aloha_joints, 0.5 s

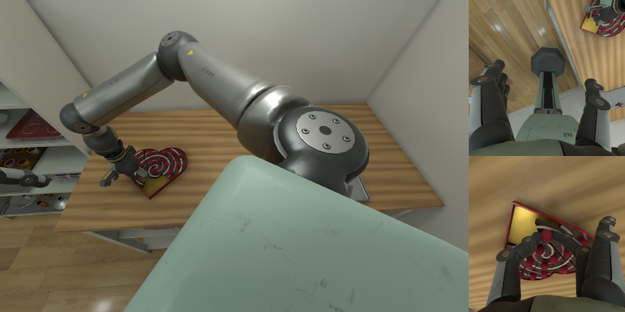R joints 93 26 -112 85 -70 4 132, 571 -167 855, -1 -1 -100, 96 28 -1, 15, tips 0 -17 145, 23 89 140, 0 15 147, -23 89 140. L joints 147 19 -108 111 -72 51 -89, 408 49 1225, 0 0 -100, 0 -100 0, 126, tips 0 76 145, 23 -74 147, 0 -74 147, -23 -74 147. Torso joints 747. Base. Head -60 54. Camera 92 -64 1463, 29 -50 -81, -87 -50 0
[2.560, 0.329, -1.878, 1.931, -1.263, 0.882, -1.546, 1.00, 0.000, 0.076, 0.145, 0.023, -0.074, 0.147, 0.000, -0.074, 0.147, -0.023, -0.074, 0.147, 1.618, 0.460, -1.958, 1.476, -1.220, 0.073, 2.309, 0.12, 0.000, -0.017, 0.145, 0.023, 0.089, 0.140, 0.000, 0.015, 0.147, -0.023, 0.089, 0.140, 0.747, 0.000, 0.000, 0.000, -1.050, 0.949]

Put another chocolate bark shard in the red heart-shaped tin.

[2.560, 0.329, -1.878, 1.931, -1.263, 0.882, -1.547, 1.00, 0.000, 0.076, 0.145, 0.023, -0.074, 0.147, 0.000, -0.074, 0.147, -0.023, -0.074, 0.147, 1.596, 0.455, -1.961, 1.467, -1.207, 0.059, 2.311, 0.00, 0.000, -0.013, 0.144, 0.023, 0.094, 0.136, 0.000, 0.009, 0.144, -0.023, 0.094, 0.136, 0.747, 0.000, 0.000, 0.000, -1.047, 0.949]
